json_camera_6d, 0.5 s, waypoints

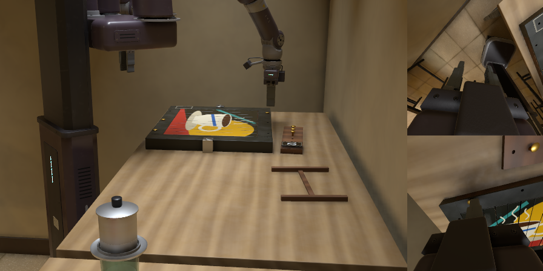R 238 -117 1846, 0 96 27, -18 27 -95, 0. L -297 -261 2016, 0 96 26, 56 22 -80, 50. Base. Camera 456, 0 -96 -26
{"right": {"position": [0.238, -0.117, 1.846], "rotation": [0.984, 0.045, -0.170, -0.176, 0.265, -0.948], "gripper": 0.000}, "left": {"position": [-0.297, -0.261, 2.016], "rotation": [0.828, -0.149, 0.541, 0.561, 0.217, -0.799], "gripper": 0.050}, "base": [0.000, 0.000, 0.000]}

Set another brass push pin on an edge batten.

{"right": {"position": [0.296, -0.084, 1.701], "rotation": [0.983, 0.048, -0.177, -0.183, 0.264, -0.947], "gripper": 0.021}, "left": {"position": [-0.298, -0.262, 2.015], "rotation": [0.827, -0.150, 0.541, 0.562, 0.217, -0.798], "gripper": 0.050}, "base": [0.000, 0.000, 0.000]}
